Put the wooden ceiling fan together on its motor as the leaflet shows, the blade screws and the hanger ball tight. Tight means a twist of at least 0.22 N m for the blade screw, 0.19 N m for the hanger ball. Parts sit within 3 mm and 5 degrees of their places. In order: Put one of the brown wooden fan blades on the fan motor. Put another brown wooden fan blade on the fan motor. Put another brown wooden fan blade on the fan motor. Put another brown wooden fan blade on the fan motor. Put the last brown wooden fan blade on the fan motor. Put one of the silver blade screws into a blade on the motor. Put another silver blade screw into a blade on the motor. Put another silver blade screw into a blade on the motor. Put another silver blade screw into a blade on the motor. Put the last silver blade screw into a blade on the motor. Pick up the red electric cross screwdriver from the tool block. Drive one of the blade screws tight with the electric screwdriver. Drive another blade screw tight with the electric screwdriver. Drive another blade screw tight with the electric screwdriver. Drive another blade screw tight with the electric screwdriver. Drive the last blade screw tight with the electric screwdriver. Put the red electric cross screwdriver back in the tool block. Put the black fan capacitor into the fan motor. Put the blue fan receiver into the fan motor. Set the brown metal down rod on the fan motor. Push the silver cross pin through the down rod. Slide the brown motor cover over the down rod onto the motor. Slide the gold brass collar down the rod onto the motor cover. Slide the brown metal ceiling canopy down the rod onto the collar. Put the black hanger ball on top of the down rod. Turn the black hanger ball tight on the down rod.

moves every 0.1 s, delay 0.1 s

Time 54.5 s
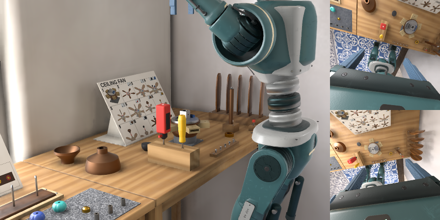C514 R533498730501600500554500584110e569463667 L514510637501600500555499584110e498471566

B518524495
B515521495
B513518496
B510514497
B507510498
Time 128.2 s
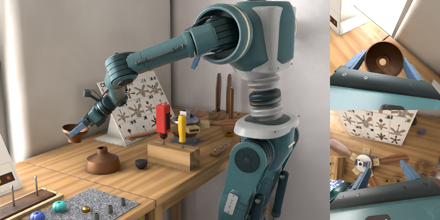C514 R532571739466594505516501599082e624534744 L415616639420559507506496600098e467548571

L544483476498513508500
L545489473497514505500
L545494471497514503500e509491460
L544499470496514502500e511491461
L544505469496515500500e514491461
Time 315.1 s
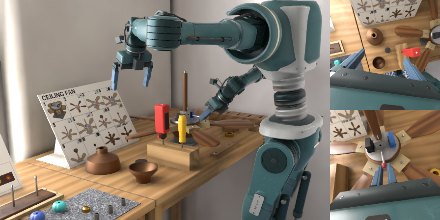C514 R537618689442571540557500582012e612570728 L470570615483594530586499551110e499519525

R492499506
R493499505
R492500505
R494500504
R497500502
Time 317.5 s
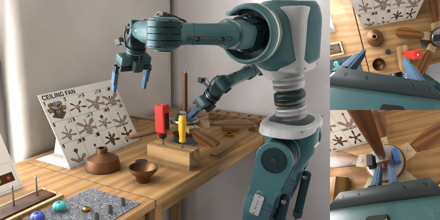C514 R525618697441571539557501582020e608567729 L468574616479592532584500554100e499519525

L474544511509489508466
L472546512509489509500
R501498499 L471546512509488509500
R510489493 L472545512510488509500
R518478489500500499500 L473545511510489509500e491522520
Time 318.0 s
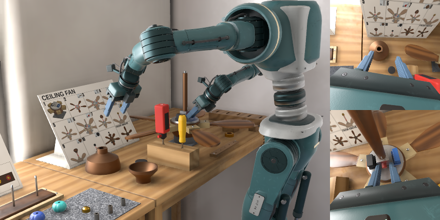C514 R525617696441571540557501582024e608567729 L453597622459582540571501570062e496527530

R521469498501501493500 L476543510510490509500e493526520
R519465513501502487500 L478538510509491508500e496528518
R517463524500502482500 L482531508507492506500
R516462530499500481500 L487521505505494504500
R516461530497497483500 L494510502
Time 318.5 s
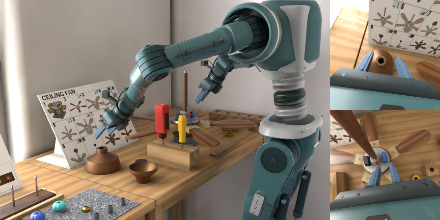C514 R535600701457580541557489582024e609559734 L442617626443570543559499581062e493540540

R517460529495495485500 L498503501501499501500
R517462530493493488500
R517464531491490491500
R518468534490487494500
R518472535491485497500
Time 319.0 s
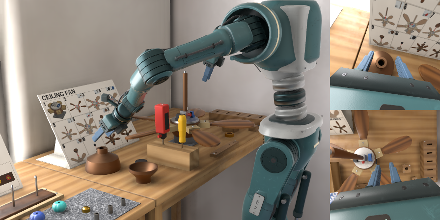C514 R544580717471592526541488590024e621542742 L441619627441569543557498582062e493543541

R516479536492485500500
R513486534493486502500
R510492528495489503500
R508495520497491502500
R504498511499495501500
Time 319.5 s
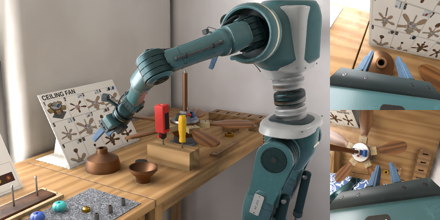C514 R551571735466594507518500598024e642532742 L441619627441569543557498582062e493543541

hold
hold
hold
hold
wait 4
L500514498
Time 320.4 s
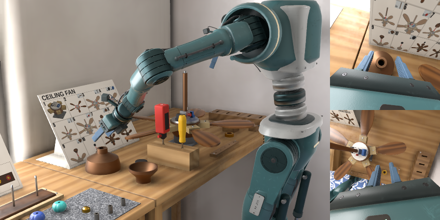C514 R552571736466594505516500599024e645532742 L441619627441569543557498582062e493543541

L499528497500499501500
R500500500 L500531497
L500524499
L501513500
hold
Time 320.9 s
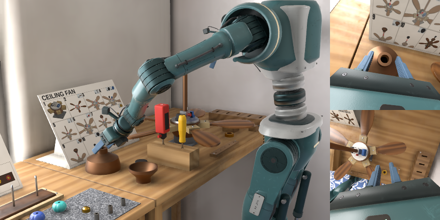C514 R552571736466594505516500599024e645532742 L441631626440568542557498582062e494550544

hold
L500500500500500500460
L499500500500500500460
L499500500500500500460
L500500500500500500460
L500500500500500500460
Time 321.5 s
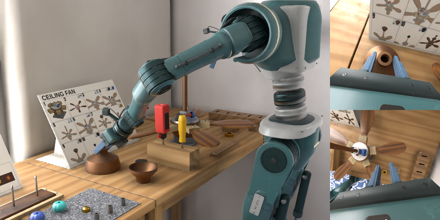C514 R552571736466594505516500599024e645532742 L441631626440568542557499582042e494550544

L501500500500500500490
L500497500500500500490
L500482500500500500490e496486496
L500465501
L506454506501501499500
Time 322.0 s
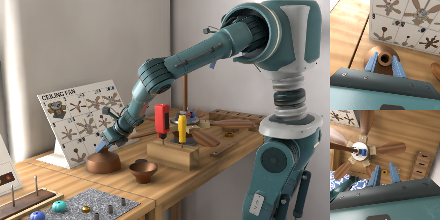C514 R552571736466594505516500599024e645532742 L441628626440568542557498582039e493548544

L513451512502501499500
L518449517503501500500
L521451520504502500500
L522452521504502499500e497483500
L522453522504502499500
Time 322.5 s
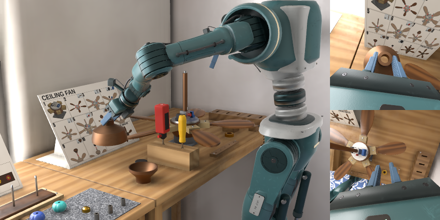C514 R552571736466594505516500599024e645532742 L448603632442567546558495581039e493538538

L522455523503502500500
L523456524503502500500
L525456526503502499500
L526457526502502499500e492487517
L527459527502503499500e491484520
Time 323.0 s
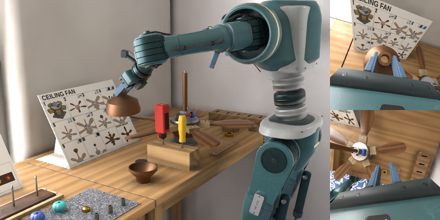C514 R552571736466594505516500599024e645532742 L460579645444565552561490579039e490531542

Re501498500 L527461528502503499500
L529463530502503499500
L530463531501503500500
L532468531500503500500
L533469533500504500500
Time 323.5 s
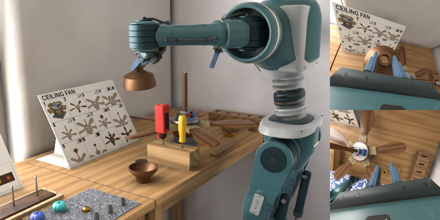C514 R552571736466594505516500599024e645531742 L475558660448565556565487575039e485522556

L535472534500504500500
L536476535500505500500
L538481536499506500500e505486547
L539485537498506501500e508484547
L540492537497506502500e512488550
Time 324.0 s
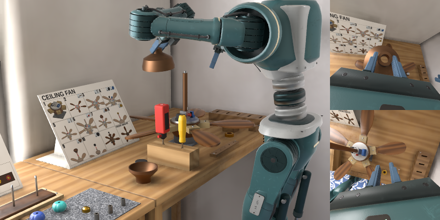C514 R552571736466594505516500599024e645531742 L494544679453565559571488570039e485515580

L541499536497507502500e515491548
L540506534496507503500
L536510530496507504500
L530511524496506503500
L521509517498505502500
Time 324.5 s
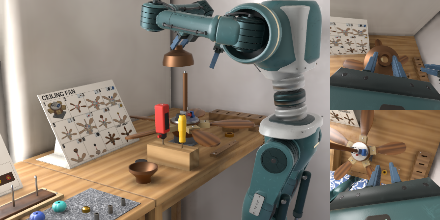C514 R552571736466594505516500599024e645531742 L515545698457568560579496561039e492510605

L512505509499503501500
hold
hold
hold
L500514500
